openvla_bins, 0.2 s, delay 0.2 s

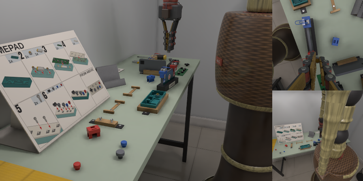R 147 -201 1126, 1 93 36, -82 -20 54, 8. Base. Camera 382, 0 -94 -35

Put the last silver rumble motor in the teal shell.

115 147 91 129 99 116 12 128 128 128
